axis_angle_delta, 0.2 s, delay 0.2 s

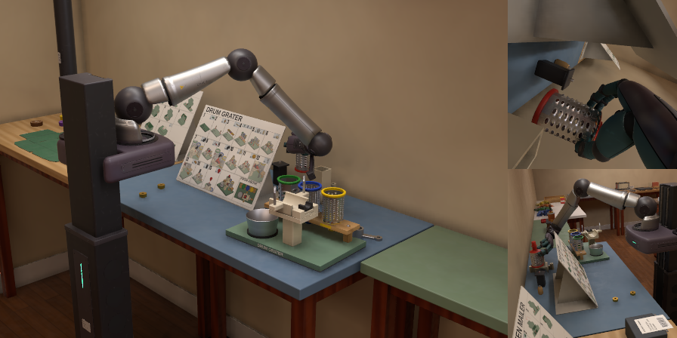R 636 -176 1038, 86 38 -34, -41 91 0, 55, tips 15 10 125, 24 78 125, 7 80 125, -10 42 56, -22 42 51. Base. Camera -1103 -1708 1759, 66 68 -32, 71 -70 0

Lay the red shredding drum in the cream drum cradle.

position: 0.6 -3.3 8.5; rotation: -0.30 -0.61 0.73 2.1; gripper: 4.0; thumb: 0.1 2.3 -0.3; index: -0.1 -1.2 -0.2; middle: 0.0 -1.2 -0.3; ring: 0.0 0.0 0.1; little: 0.1 -0.1 0.1
base: 0.0 0.0 0.0
